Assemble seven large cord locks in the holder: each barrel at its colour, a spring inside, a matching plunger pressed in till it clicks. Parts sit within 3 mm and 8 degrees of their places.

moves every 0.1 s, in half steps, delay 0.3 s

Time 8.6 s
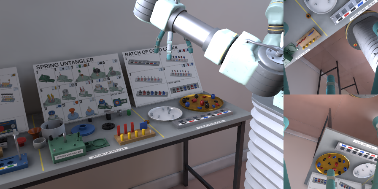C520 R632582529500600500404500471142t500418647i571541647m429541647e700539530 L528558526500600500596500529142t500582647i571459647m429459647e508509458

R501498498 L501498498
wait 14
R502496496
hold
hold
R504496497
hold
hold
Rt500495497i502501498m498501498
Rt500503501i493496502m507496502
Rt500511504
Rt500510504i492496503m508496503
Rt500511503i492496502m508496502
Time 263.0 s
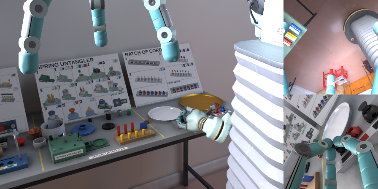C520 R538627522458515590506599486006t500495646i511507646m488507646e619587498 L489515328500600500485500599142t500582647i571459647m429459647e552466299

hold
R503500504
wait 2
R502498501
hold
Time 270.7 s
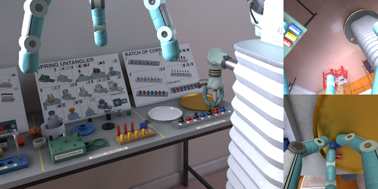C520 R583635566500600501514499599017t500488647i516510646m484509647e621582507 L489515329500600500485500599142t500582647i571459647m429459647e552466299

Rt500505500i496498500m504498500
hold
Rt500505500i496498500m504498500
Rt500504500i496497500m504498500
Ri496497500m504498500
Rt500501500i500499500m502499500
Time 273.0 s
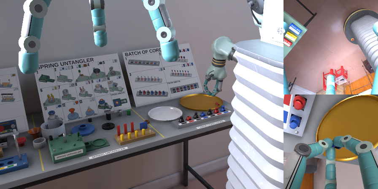C520 R580618561492598518464480591005t500495646i511507646m489506646e629582501 L488515329500600500485500599142t500582647i571459647m429459647e552466299

R483498458566392466500
R482500460569396458500
R482502460572400453500
R482502460576406446500
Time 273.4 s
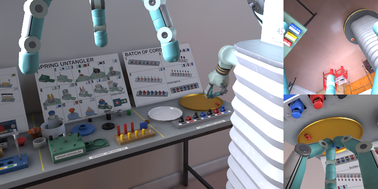C520 R576618554481588544411466529005t500495646i511507646m489506646e639582486 L489515328500600500485500599142t500582647i571459647m429459647e552466299

R482500460578412440500
R482500460581420435500
R481500462583426431500
R481502462584434425500
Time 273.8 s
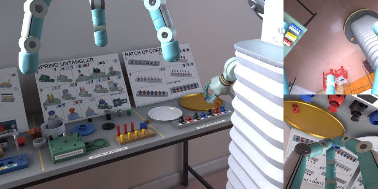C520 R572618547471570565407497462005t500495646i511507646m489506646e651575479 L489515328500600500485500599142t500582647i571459647m429459647e552466299

R481502462585442422500e498502504
R482502464583450423500e489510508
R482500469578460427500e483514512
R485502472568470438500
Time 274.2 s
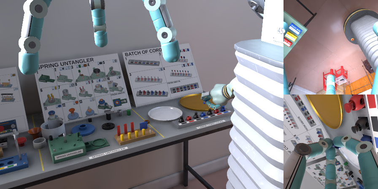C520 R569618541464547580443557441004t500495646i511507646m489506646e655572476 L489515328500600500485500599142t500582647i571459647m429459647e552466299

R488506479557480448500
R493512483544486461500
R494514490529492472500
R498514495517496484500
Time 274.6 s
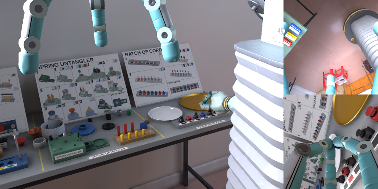C520 R566618536460527588485592464004t500495646i511507646m489506646e653574477 L489515328500600500485500599142t500582647i571459647m429459647e552466299

hold
hold
R502500501
hold
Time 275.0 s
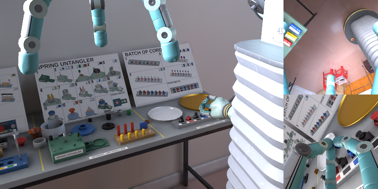C520 R564620533459516590506599485004t500495646i511507646m489506646e650577477 L489515328500600500485500599142t500582647i571459647m429459647e552466299

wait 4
R503500504
hold
hold
hold
R500508500i497497498m504497498
R501518498t500503498m503497498
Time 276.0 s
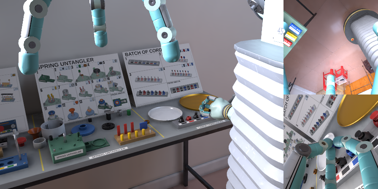C520 R564621533459516590506599486004t500495646i511507646m489506646e650577477 L489515328500600500485500599142t500582647i571459647m429459647e552466299

R501524498i498498499
R501522498m502498499
R500518500t500502499
R502518501m502499499
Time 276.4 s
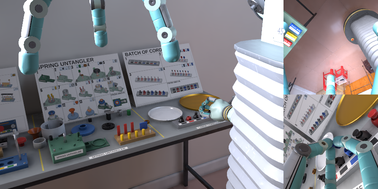C520 R564623533459516590506599486005t500495646i512507646m489506646e649577477 L489515328500600500485500599142t500582647i571459647m429459647e552466299

R502514501
R502510501i498498499
hold
Ri498499499
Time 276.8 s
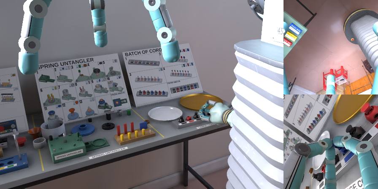C520 R564626533459516590506599486005t500495646i512507646m488506646e647579476 L489515328500600500485500599142t500582647i571459647m429459647e552466299

hold
hold
Rt500501500i499499500m501499500
Rt500499500i500499500m501500500
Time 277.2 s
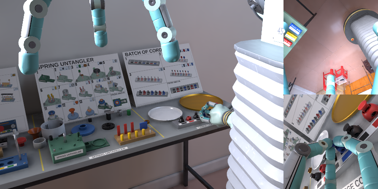C520 R564627533459516590506599486005t500495646i512507646m488506646e647579476 L489515328500600500485500599142t500582647i571459647m429459647e552466299

Rt500499500i501500500m499501500
Rt500497500i503501500m497501500
Rt500496500i504502500m496502500
Rt500491500i505503500m495503500
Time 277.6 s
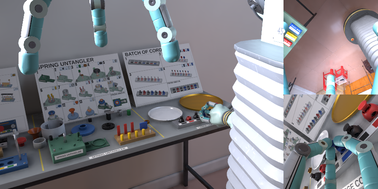C520 R564627533459516590506599486006t500494647i512507647m488507647e647579476 L489515328500600500485500599142t500582647i571459647m429459647e552466299

Rt500492500i502501500m499501500
Rt500494500i499500500
hold
hold
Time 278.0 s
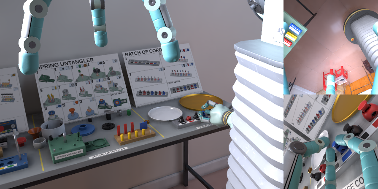C520 R564627533459516590506599486017t500487647i517509647m484509647e647579476 L489515328500600500485500599142t500582647i571459647m429459647e552466299

R504492497
R508476488
R510462485
R510450489498500499500
R509456500495500497500
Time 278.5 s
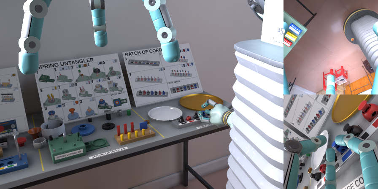C520 R564627533459516590506599486019t500483647i515509647m485509647e647579476 L489515328500600500485500599142t500582647i571459647m429459647e552466299

R512472512489500495500
R514486525480500490500
R518494536473500487500
R522494546466498483500e526462560
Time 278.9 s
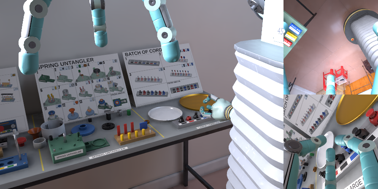C520 R565621531459517590507599485018t500483647i515508647m485509647e651576475 L489515328500600500485500599142t500582647i571459647m429459647e552466299

R525494553461498481500e526454579
R528494556455498478500e522444596
R527494558453500477500e515438605
R527494558452498476500
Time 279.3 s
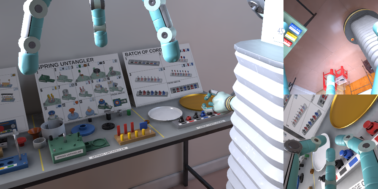C520 R568619536461533586514594470018t500483647i515508647m485509647e656571481 L489515328500600500485500599142t500582647i571459647m429459647e552466299

R527494558452498476500
R529496559452500476500e494420608
R529496559452500476500e488426592
R529496559452500476500e482432582
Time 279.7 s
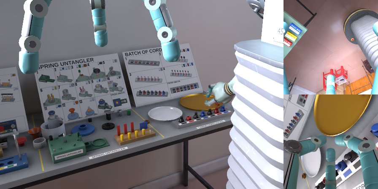C520 R573619546466560573526580447018t500483647i515508647m485509647e659560499 L489515328500600500485500599142t500582647i571459647m429459647e552466299

R527494558452500476500e475444573
R527494558451500478500e471460559
R526496560451500478500e465474552
R527496558452498479500e458478553
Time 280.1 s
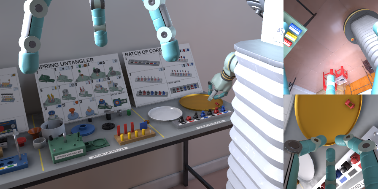C520 R579619556476582552537557427018t500483647i515508647m485509647e658546517 L489515329500600500485500599142t500582647i571459647m429459647e552466299

R525496554456498481500e452478557
R522498546461498483500e451486550
R518504540467500486500e452502539
R515510529474500489500e457518524
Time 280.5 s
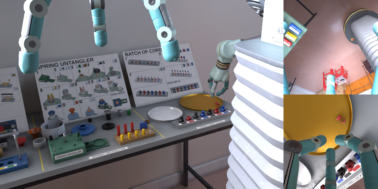C520 R583619566489596526544528414018t500483647i515508647m485509647e652540527 L489515329500600500485500599142t500582647i571459647m429459647e552466299

R511514519484500492500e468524511
R506512510491500496500e478522505
hold
hold
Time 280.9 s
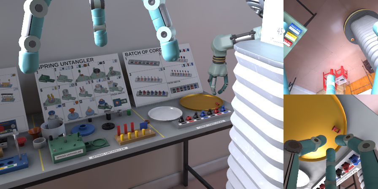C520 R587620574498600504546505411018t500483647i515508647m485509647e644539534 L488515329500600500485500599142t500582647i571459647m429459647e552466299

hold
hold
hold
hold
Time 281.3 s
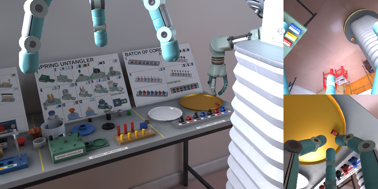C520 R587622575500600500546500411018t500483647i515508647m485509647e641542534 L489515329500600500485500599142t500582647i571459647m429459647e552466299

R502496496
hold
hold
R504498497
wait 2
R503516499e492528489
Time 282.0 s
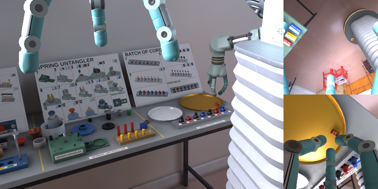C520 R588622574500600500546500411018t500483647i515508647m485509647e642542534 L489515329500600500485500599142t500582647i571459647m429459647e552466299

R503532499e486552480
R504544497e481568471
R503544499500500500500e479566470
R503540499e480552477
R501532498e483536485
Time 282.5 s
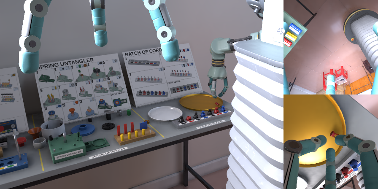C520 R588626574500600500546500411018t500483647i515508647m485509647e641546532 L489515329500600500485500599142t500582647i571459647m429459647e552466299

R503524499
R501516498
R503510499
hold
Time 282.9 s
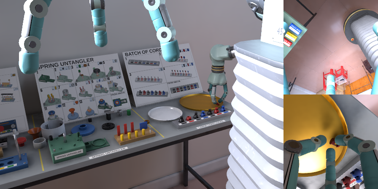C520 R588632574500600500546500411018t500483647i515508647m485509647e638556528 L488515329500600500485500599142t500582647i571459647m429459647e552466299

hold
Rt500504500i497498500m504498500
Rt500505500i496498500
Rt500505500i496498500m504498500
Rt500505500i496498500m504498500
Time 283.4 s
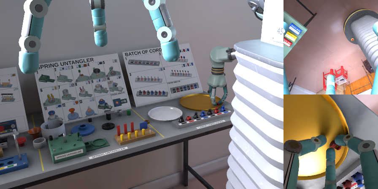C520 R588635574500600500546500411018t500483647i515508646m485508647e637557527 L489515329500600500485500599142t500582647i571459647m429459647e552466299

Rt500505500i500501500m501500500
Rt500505500i500501500m500501500
Rt500505500i500501500
Rt500501499i496498499m504498499
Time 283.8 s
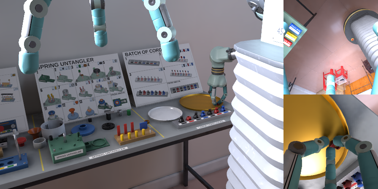C520 R588635574500600500546500411009t500489647i512506647m488506647e637557527 L489515329500600500485500599142t500582647i571459647m429459647e552466299

Rt500502498i493495497m507495497
Rm507495496e502480514
Rt500503498i494497497m506497497e504460529
Re504444538
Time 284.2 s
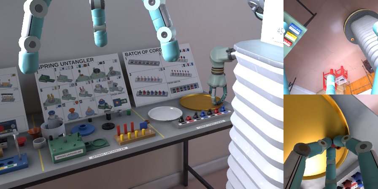C520 R588635574500600500546500411007t500494647i512507647m488507647e637557527 L489515329500600500485500599142t500582647i571459647m429459647e552466299

Ri494499497e500440540
R503490499
R503476499
R501454498
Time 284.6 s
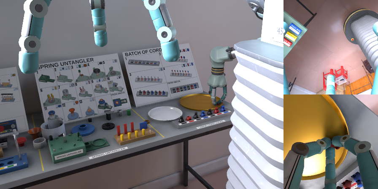C520 R588635574500600500546500411005t500492646i511505646m490505646e638552531 L489515329500600500485500599142t500582647i571459647m429459647e552466299

R501434498e517460511
R499428497502500501500e517460511
R495436496504500502500
R487456494509500504500
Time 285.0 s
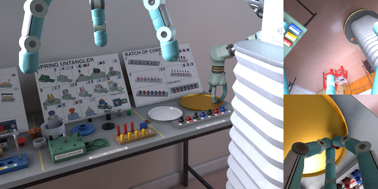C520 R588632574500600500546500411005t500493646i511506646m489505646e639544535 L488515329500600500485500599142t500582647i571459647m429459647e552466299

R478476491516500508500
R467492486523502511500
R457498479531502515500
R450500471538502519500
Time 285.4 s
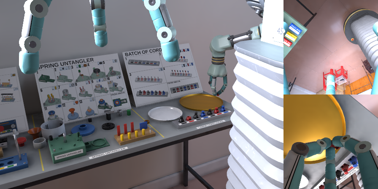C520 R587621574499600503546503411005t500493646i511506646m489505646e642538536 L489515329500600500485500599142t500582647i571459647m429459647e552466299

R443498463543500521500e518572440
R442498456545500522500e514588427
R443498452547502523500e507598414
R445500448547502523500e499602402
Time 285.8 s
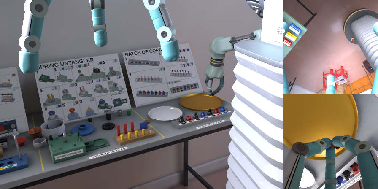C520 R579620572491598520544521413005t500493646i511506646m489505646e646543531 L488515329500600500485500599142t500582647i571459647m429459647e552466299

R448500443547502523500e494602390
R450500440547502523500e488598380
R452500434547502523500e484590374
R454500431547500523500
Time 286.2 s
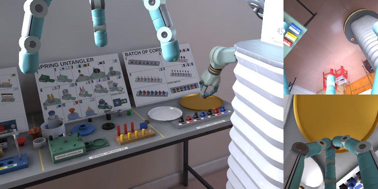C520 R569620564479587546539550423005t500493646i511506646m489505646e648559517 L489515329500600500485500599142t500582647i571459647m429459647e552466299

R457500425547500523500
R461500421547500523500
R463502417547502523500
R464502415548500521500i495497497m506498497
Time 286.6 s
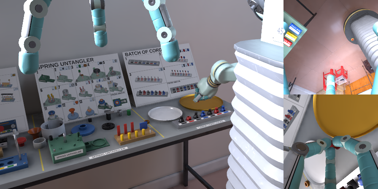C520 R560620554469567567529574439005t500493646i511506646m489505646e645575495 L489515329500600500485500599142t500582647i571459647m429459647e552466299

R466502414544500519500e469528396
R474502422539498517500e475518434
R478502436531500515500e481512471
R485502453523500511500e485508495
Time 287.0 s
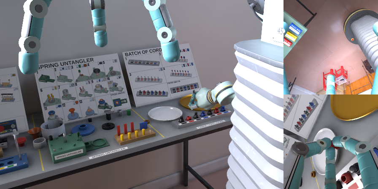C520 R553620542463545581519589459005t500493646i511506646m489505646e641583472 L489515328500600500485500599142t500582647i571459647m429459647e552466299

R491504469516500508500e487506505
R496504485511498505500
hold
hold
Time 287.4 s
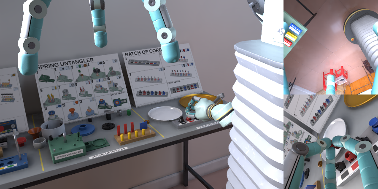C520 R548620527460521589509598481005t500493646i511505646m490505646e637586463 L489515328500600500485500599142t500582647i571459647m429459647e552466299

R502498501
hold
hold
hold
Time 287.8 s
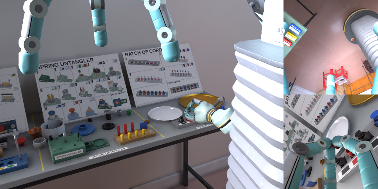C520 R547621525458515590507599486005t500493646i511505646m490505646e637586464 L489515328500600500485500599142t500582647i571459647m429459647e552466299

hold
R501500503i494498498
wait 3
R501508503
R501518503t500501500i495499498m505498498
R501526503
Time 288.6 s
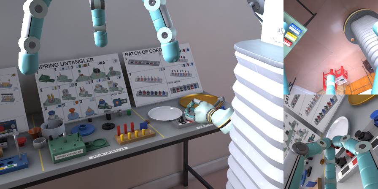C520 R547621525458516590507599486005t500493646i511505647m490505646e637586464 L489515328500600500485500599142t500582647i571459647m429459647e552466299

R502524501m504498498
R502522501i496499498
R502518501m504499498
R502514501t500501499
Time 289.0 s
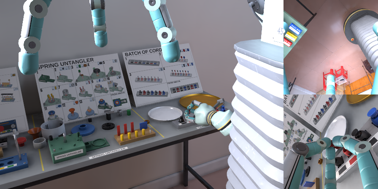C520 R547623525458516590507599486005t500492646i511505647m490505646e636587465 L489515328500600500485500599142t500582647i571459647m429459647e552466299

R502510501
hold
hold
Ri497500499
